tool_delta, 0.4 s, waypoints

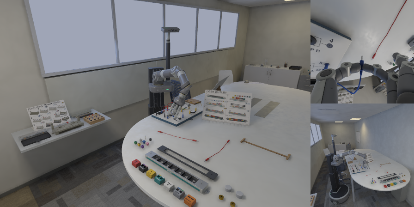R 144 677 1521, -42 88 -20, -21 -31 -93, 4, tips 0 -16 159, 30 94 176, 0 11 161, -30 94 177. Base. Camera 798, -1 35 94, 100 2 0

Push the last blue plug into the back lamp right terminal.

R513456479491483457496t500516489i500500500m500476483r500500501 B500500500
